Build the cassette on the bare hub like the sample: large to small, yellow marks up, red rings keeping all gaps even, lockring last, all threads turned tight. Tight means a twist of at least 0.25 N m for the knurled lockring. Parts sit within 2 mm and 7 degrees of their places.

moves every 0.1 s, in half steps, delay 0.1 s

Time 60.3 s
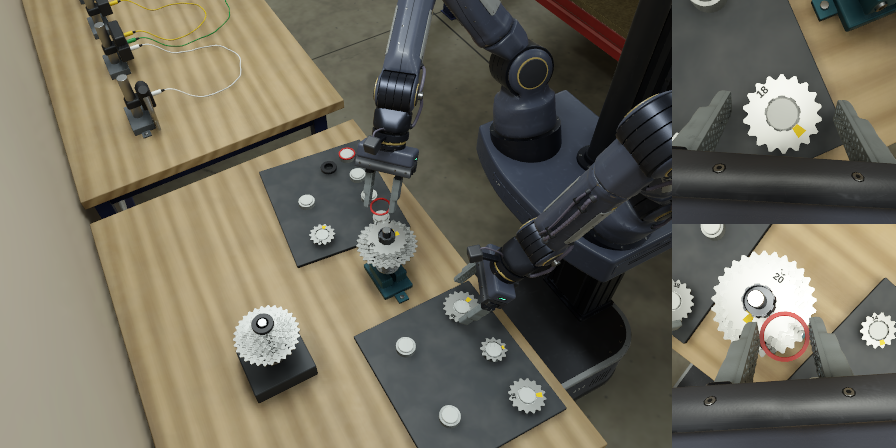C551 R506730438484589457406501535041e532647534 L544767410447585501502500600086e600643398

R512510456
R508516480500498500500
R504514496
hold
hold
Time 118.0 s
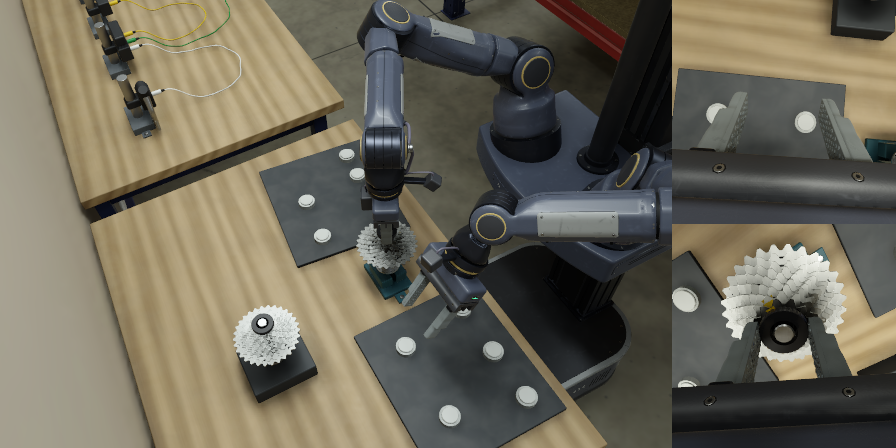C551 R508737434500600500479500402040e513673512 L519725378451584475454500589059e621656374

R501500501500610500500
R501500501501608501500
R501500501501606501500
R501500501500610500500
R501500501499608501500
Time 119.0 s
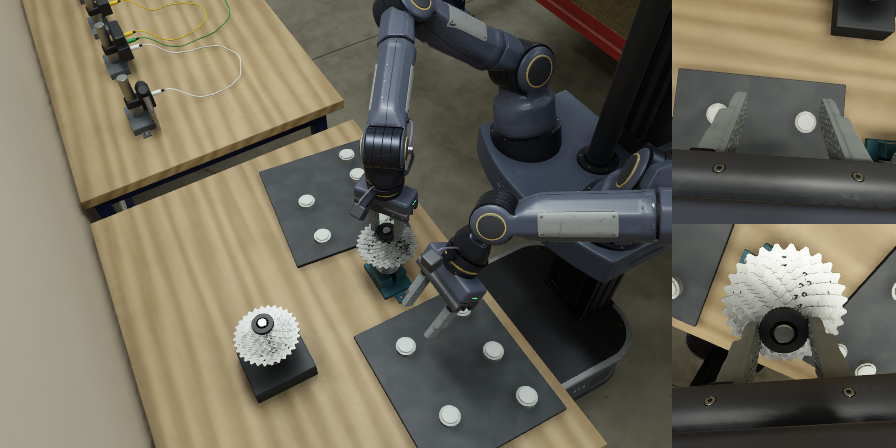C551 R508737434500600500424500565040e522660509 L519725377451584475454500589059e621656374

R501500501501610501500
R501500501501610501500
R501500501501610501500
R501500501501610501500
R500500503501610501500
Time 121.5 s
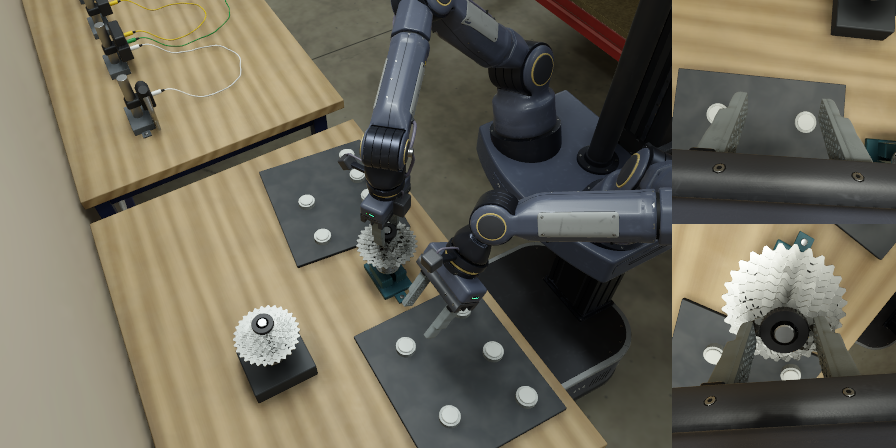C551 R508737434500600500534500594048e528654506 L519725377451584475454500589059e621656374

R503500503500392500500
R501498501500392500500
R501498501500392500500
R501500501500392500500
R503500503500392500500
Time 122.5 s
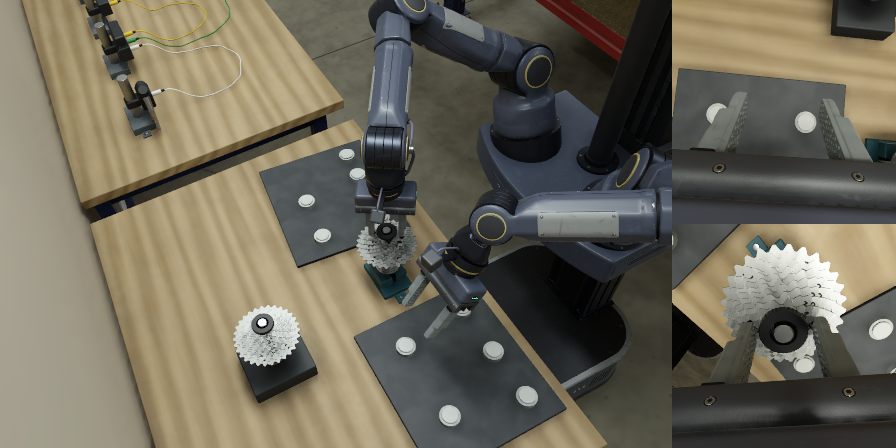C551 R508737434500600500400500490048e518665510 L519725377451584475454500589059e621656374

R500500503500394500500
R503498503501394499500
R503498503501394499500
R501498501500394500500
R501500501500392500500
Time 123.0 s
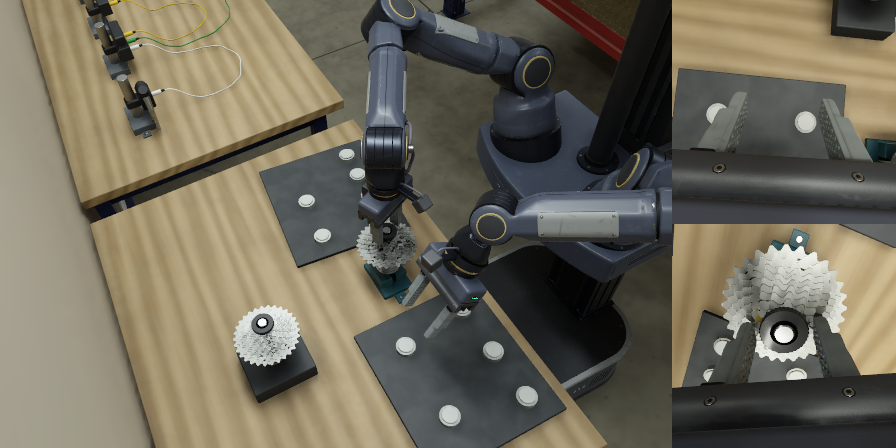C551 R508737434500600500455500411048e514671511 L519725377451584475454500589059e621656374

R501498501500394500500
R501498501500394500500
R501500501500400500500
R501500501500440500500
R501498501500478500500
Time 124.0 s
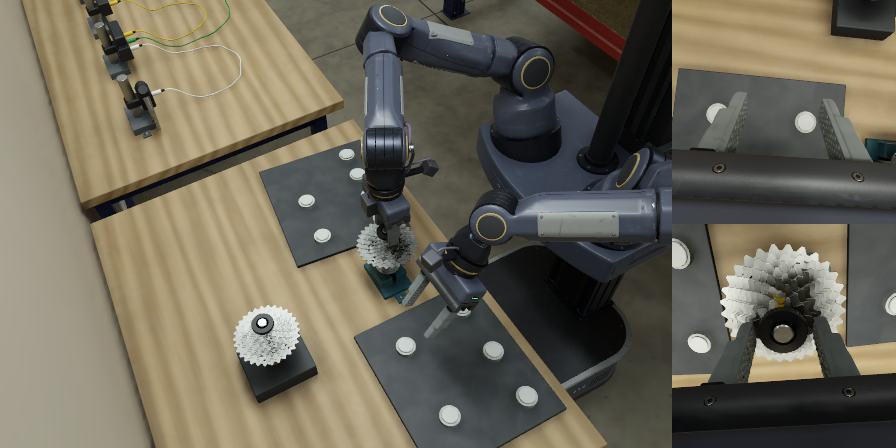C551 R508737434500600500541500409044e511676512 L519725377451584475454500589059e621656374

R503498503500500500460
R503498503500500500490
R503498503500500500490
R503498503500500500490
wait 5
R503498503500546500500
R503498503500590500500e506490500
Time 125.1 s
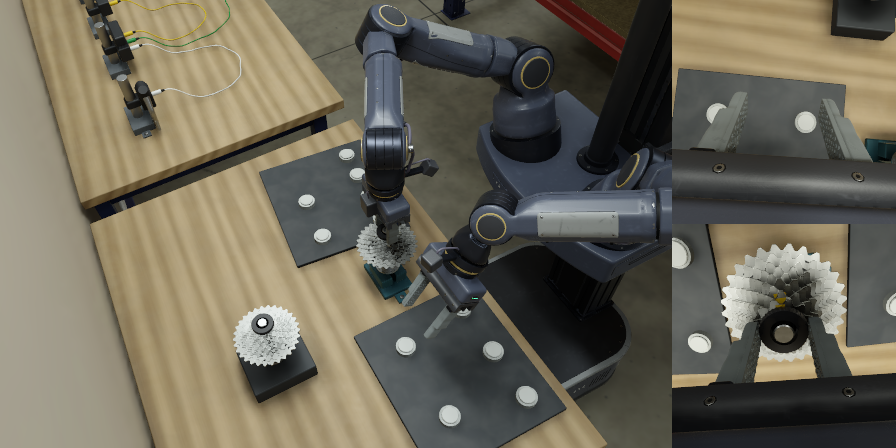C551 R508737434500600501528501404040e511675512 L519725377451584475454500589059e621656374

R503498503500606500500
R501498501500608500500
R501498501499606501500
R501498501499608501500
R501498501499606501500
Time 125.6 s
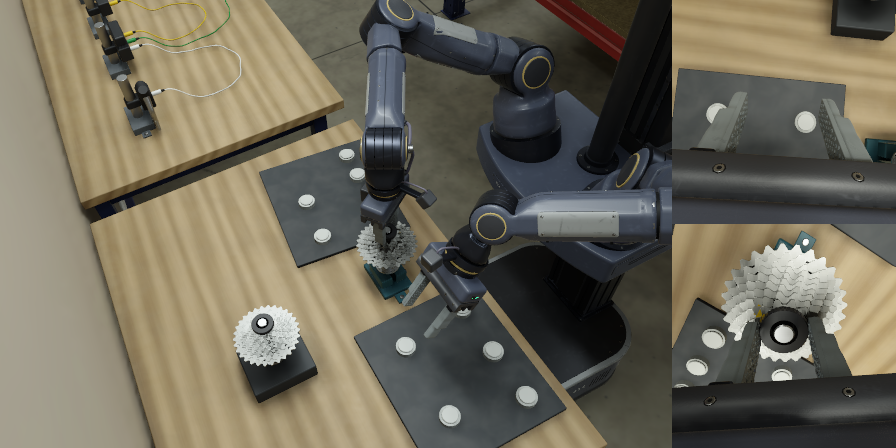C551 R508737434500600500434500425040e514670511 L519725377451584475454500589059e621656374

R501498501499604501500
R501498501499608501500
R501498501499610501500
R501498501499608501500
R501498501501606501500
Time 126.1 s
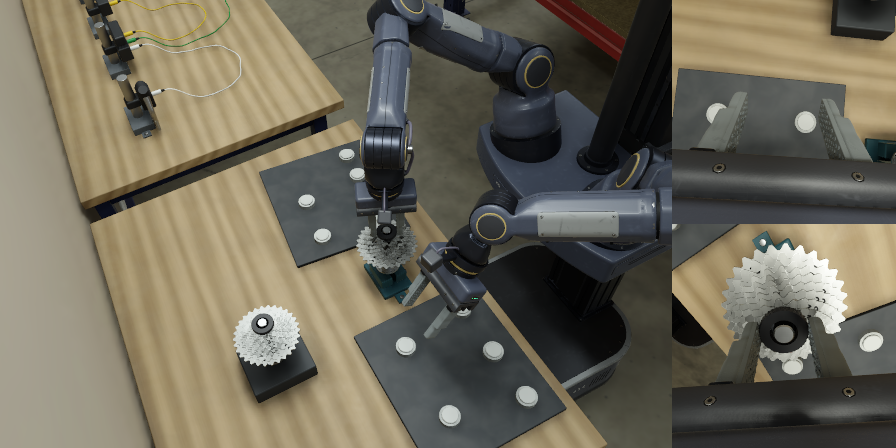C551 R508738434501600500401501516040e519664510 L519725377451584475454500589059e621656374

R501498501501604501500
R501498501500608503500
R501498501500608503500
R501498501501606501500
R501498501501608501500
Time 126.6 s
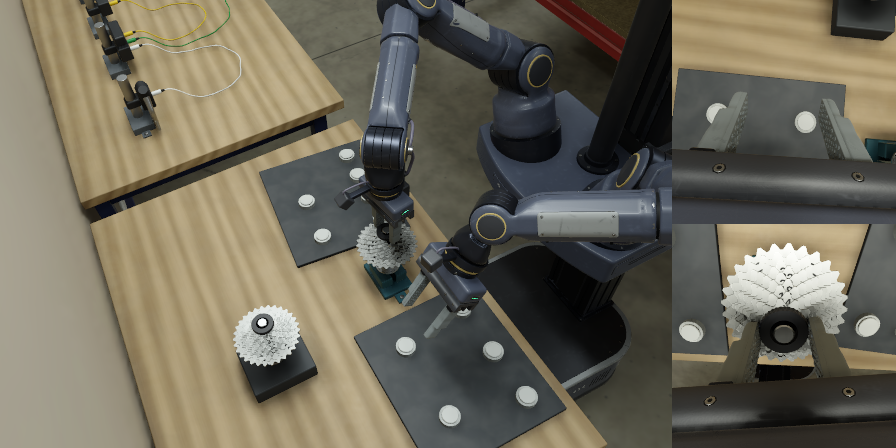C551 R508738434500600500460500591040e524658508 L519725377451584475454500589059e621656374

R501498501501608501500
R500498503501606501500
R500498503501608501500
R500498503500608500500
R500498503500608500500
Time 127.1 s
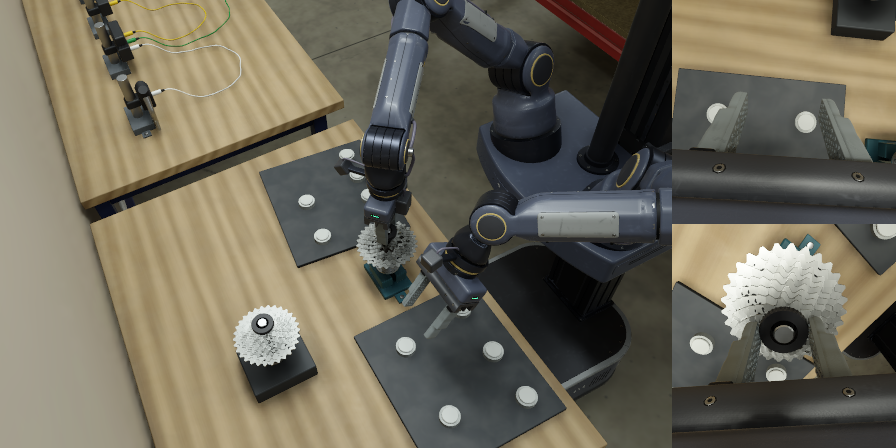C551 R508738434500600500557500582040e529653505 L519725377451584475454500589059e621656374

R500498503500606500500
R500498503500608500500
R500498503501606499500
R500498503501598499510
R500498503500562500508
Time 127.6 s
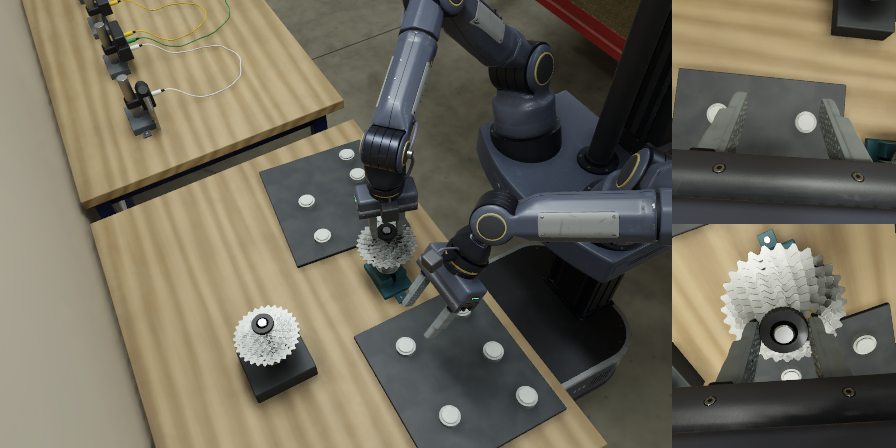C551 R508738434500600500600500499040e535650502 L519725377451584475454500589059e621656374

R500498503500522500500
hold
R503498503
hold
R503498503500492500500
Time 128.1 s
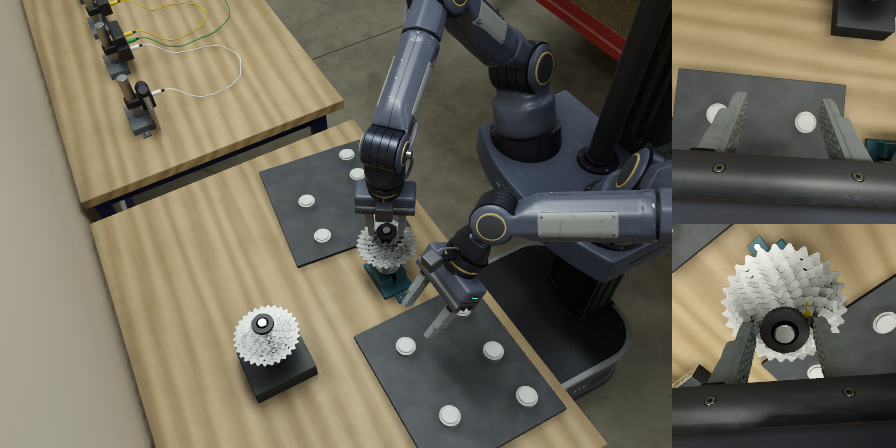C551 R508737434500600500599500489048e535649501 L519725377451584475454500589059e621656374

R501498501500456500500
R500500503500416500500
R500500503500396500500
R501498501500394500500
R501498501500392500500
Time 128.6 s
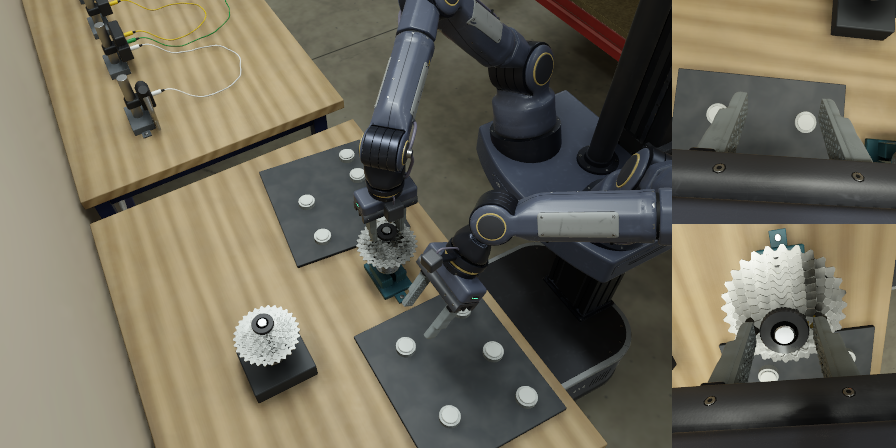C551 R508737434500600500581500559048e531652504 L519725377451584475454500589059e621656374

R501498501500394500500
R500498503500394500500
R500500503500396500500
R503500503500394500500
R503498503500394500500
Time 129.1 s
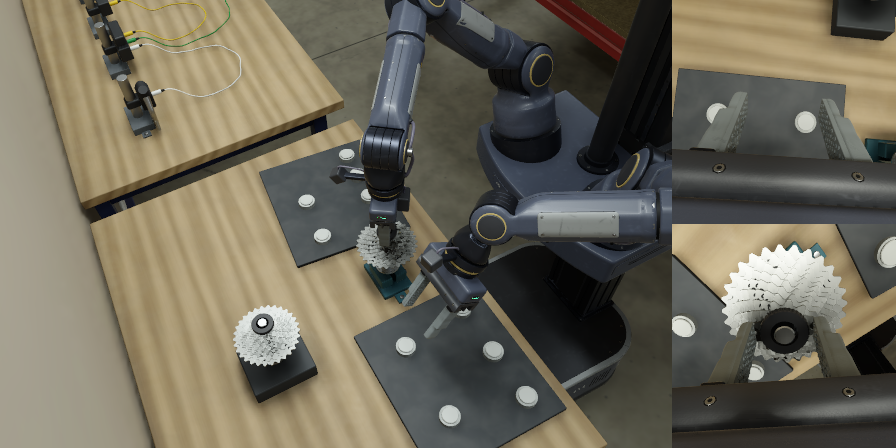C551 R508738434500600501495499600048e525657507 L519725377451584475454500589059e621656374

R501498501499392499500
R501500501499394499500
R501500501500394500500
R501498501500394500500
R500498503500392500500
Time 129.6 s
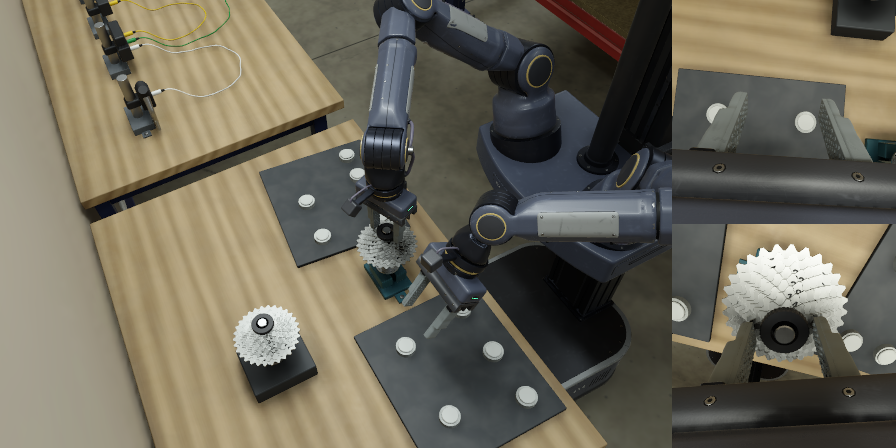C551 R508737434500600500412500548048e520662509 L519725377451584475454500589059e621656374

R500498503500394500500
R503500503500392500500
R501500501500394500500
R501498501500394500500
R501498501499394499500
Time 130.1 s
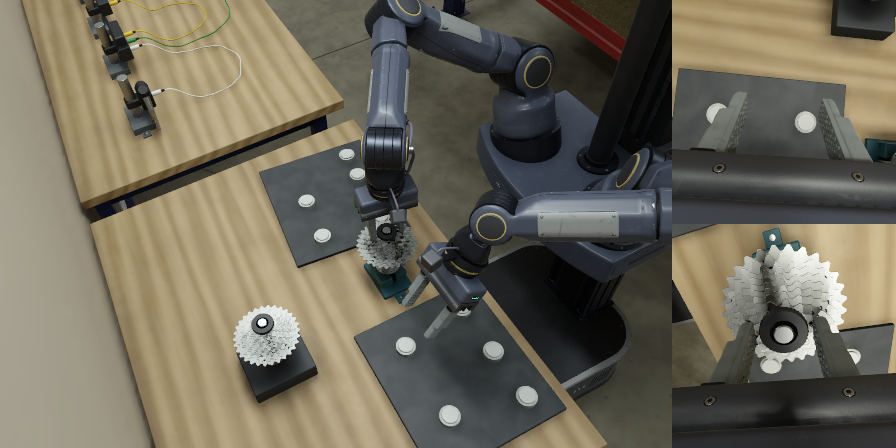C551 R508737434500600500412500452048e516668511 L519725377451584475454500589059e621656374

R502498504500392500500
R501498501500394500500
R501500501500396500500
R501500501500396500500
R503498503500392500500
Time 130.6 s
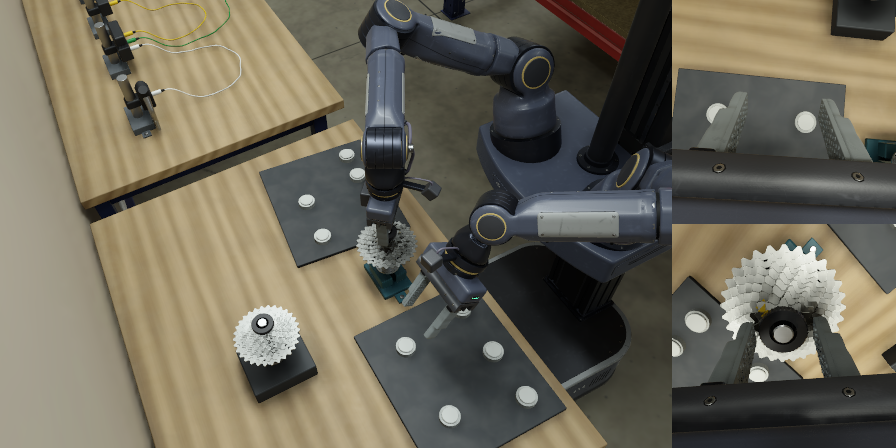C551 R508737434500600500494500400048e512674512 L519725377451584475454500589059e621656374

R500498503500400500500
R500500503500438500500
R501500501
R501498501500498500500
R501498501500500500460
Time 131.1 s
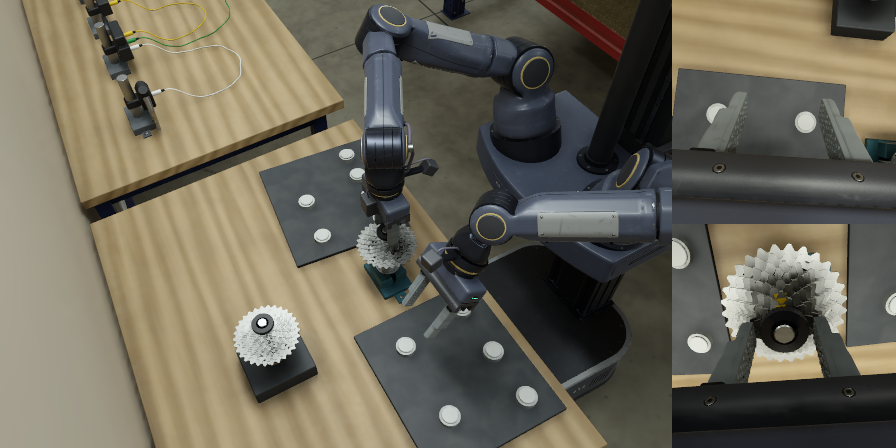C551 R508737434500600500540500409048e511676512 L519725377451584475454500589059e621656374

R501498501500500500460
R501498501500500500460
hold
R501498501500500500490
R501498501500500500490
R501498501500500500490
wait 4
R501498501500544500500
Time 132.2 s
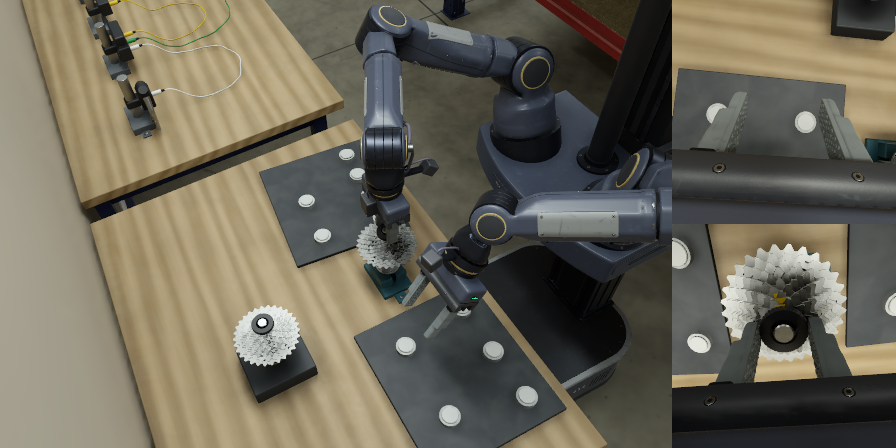C551 R508737434500600500541500409039e511677512 L519725377451584475454500589059e621656374

R501498501500586500500
R501498501500600500500e507486498 L501498501
R501498501500602500500
R501498501500604500500
R501498501500604500500
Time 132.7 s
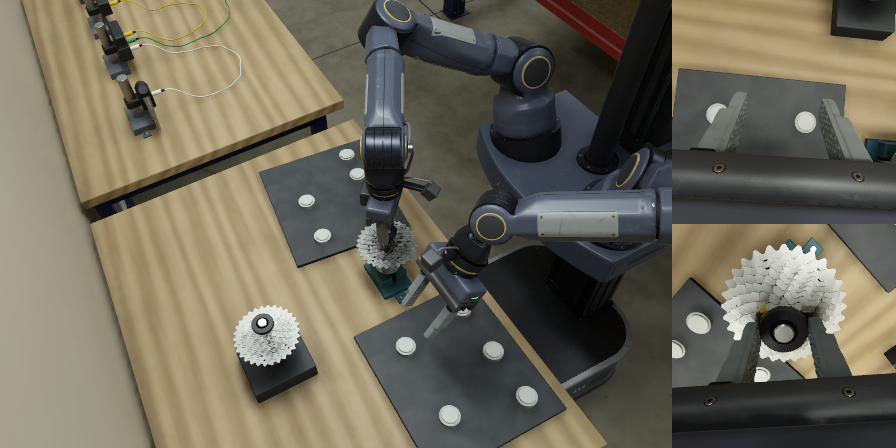C551 R508737434500600500454500411039e513672512 L519725377451584475454500589059e621656374

R501498501501604501500
R501498501501602501500
R501498501500602500500
R501498501500602500500
R501498501500602500500
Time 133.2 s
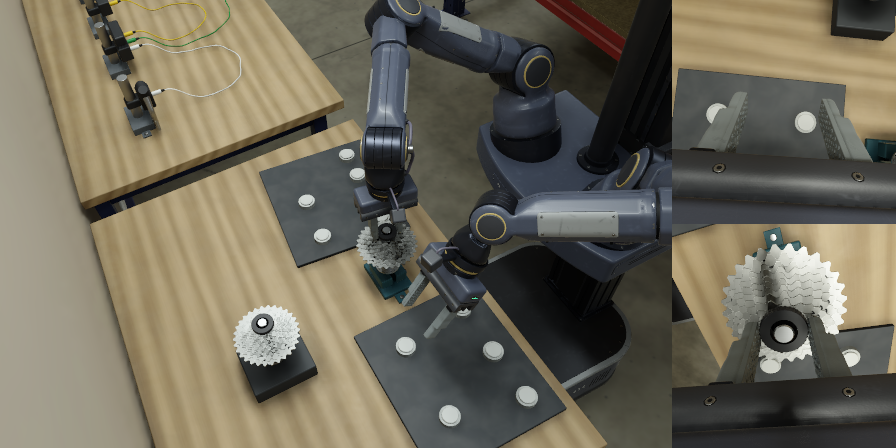C551 R508737434500600500401500488039e517666510 L519725377451584475454500589059e621656374

R501498501499602501500
R501498501499600501500
R501498501500604500500
R501498501500604500500
R501498501500604500500
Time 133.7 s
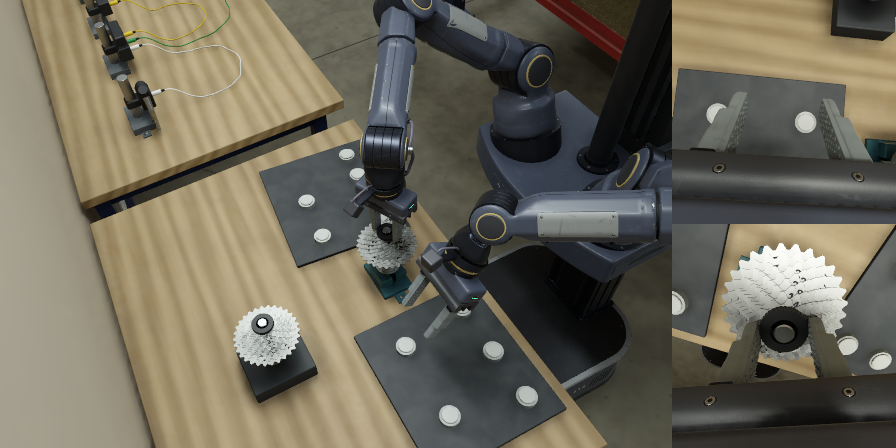C551 R508737434500600500434500575039e522660509 L519725377451584475454500589059e621656374

R501498501501602501500
R501498501501602501500
R501498501501604501500
R500498503501604501500
R500498503500600500500
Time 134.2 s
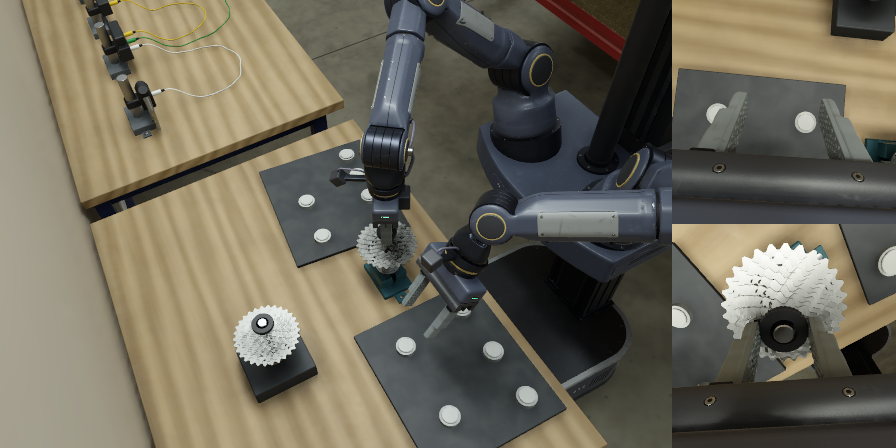C551 R508737434500600500524500597039e527655506 L519725377451584475454500589059e621656374

R500498503500600500500
R500498503500582500500
R500498503501562501500
R500498503501548501500
R500498503500536500500
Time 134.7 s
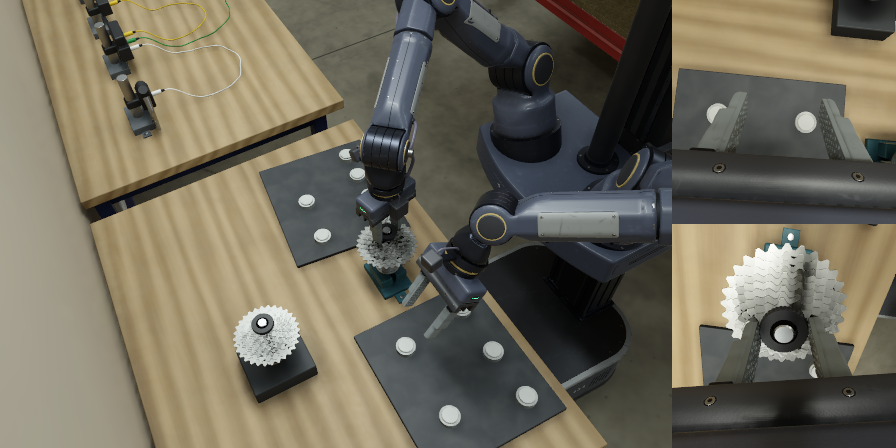C551 R508738434500600500581500558039e531652504 L519725377451584475454500589059e621656374

R500498503500526500500
R500498503500518500500
R501498501500514500500
R501498501500512500500
hold
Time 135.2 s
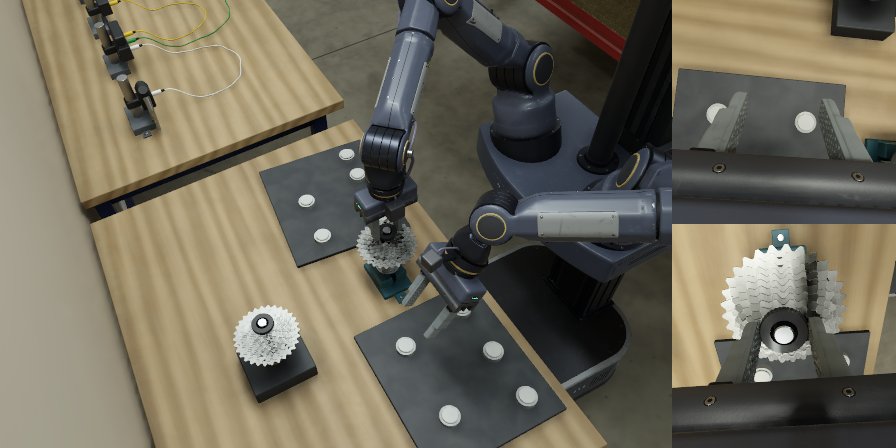C551 R508737434500600500589500545040e532651503 L519725377451584475454500589059e621656374

hold
R501498501500502500522
hold
hold
hold
hold
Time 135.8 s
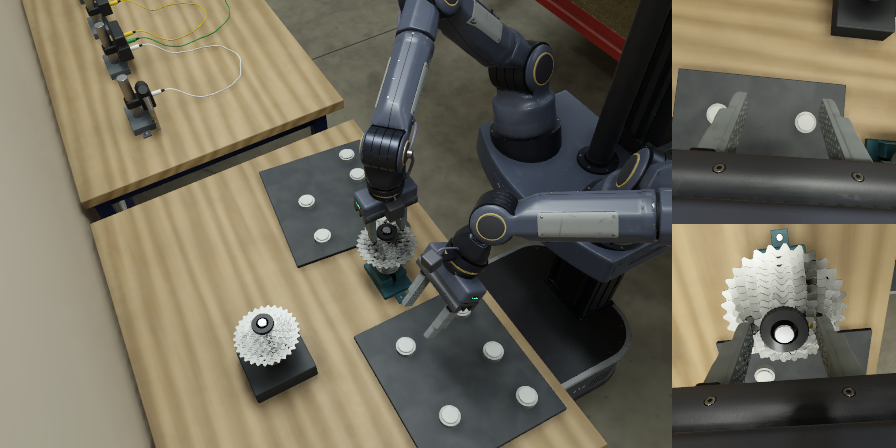C551 R508737434500600500590500544062e532651503 L519725377451584475454500589059e621656374

hold
R500496503
R500474503
R502450504
R506438514
R508436527
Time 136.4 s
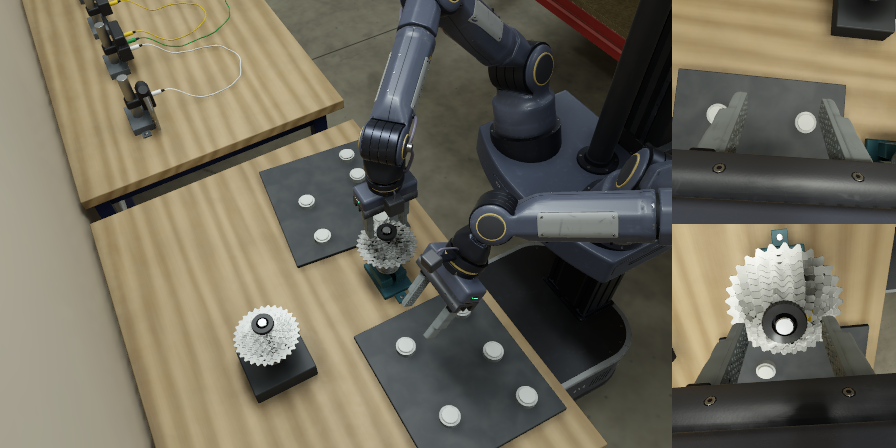C551 R508730434500600500590500544062e534649506 L519725377451584475454500589059e621656374

R515450548
R520468566
R520478574
R519482573
R517484566
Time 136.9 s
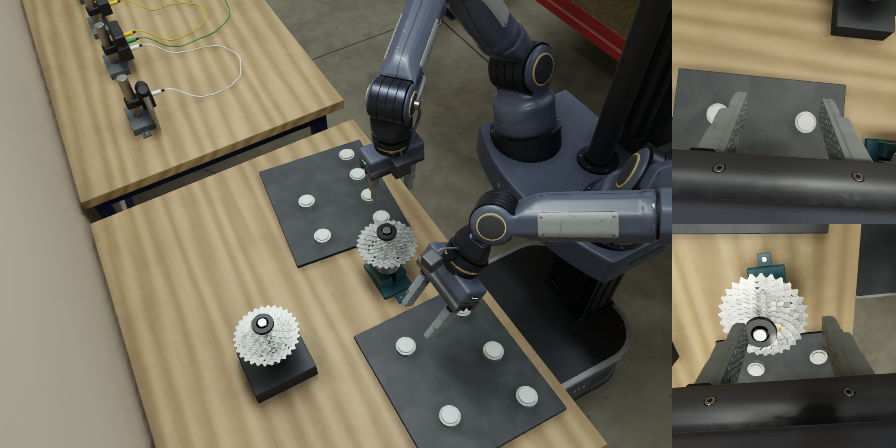C551 R512720449500600500590500544062e541640521 L519725377451584475454500589059e621656374

R516486556
R512490539
R509494525
R505496513
R502498504
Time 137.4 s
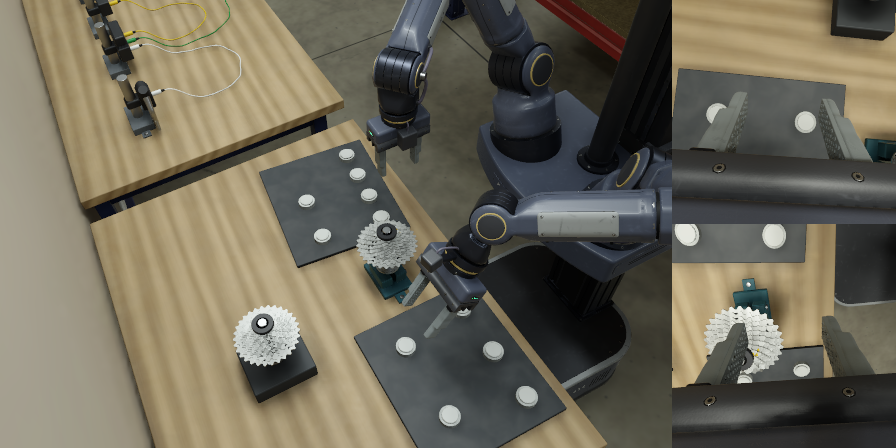C551 R515718460500600500590500544062e546637529 L519725377451584475454500589059e621656374

hold
hold
hold
hold
hold
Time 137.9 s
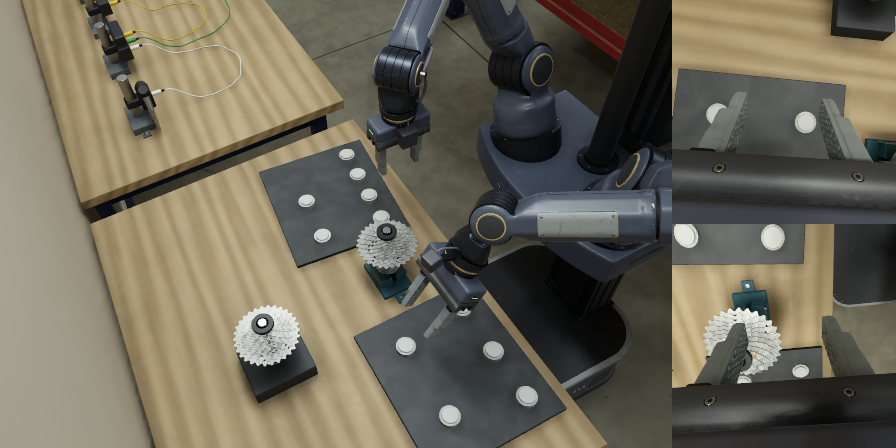C551 R515718460500600500590500544062e546638529 L519725377451584475454500589059e621656374

hold
hold
hold
hold
hold
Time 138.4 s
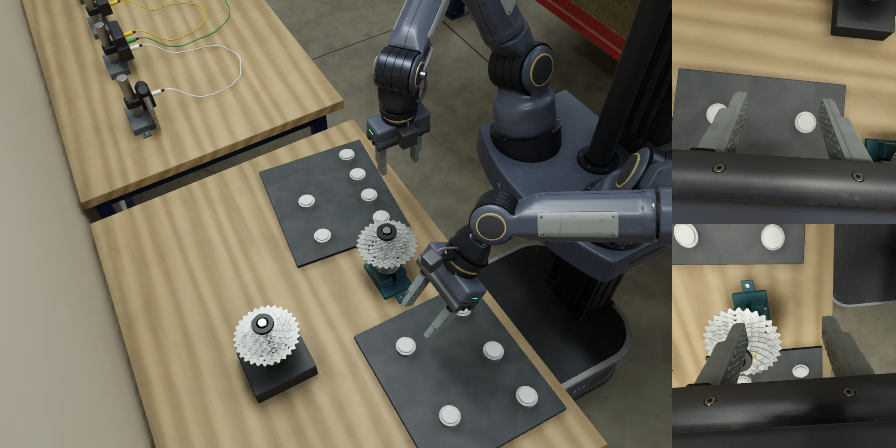C551 R515718460500600501590500544062e546638529 L519725377451584475454500589059e621656374

done
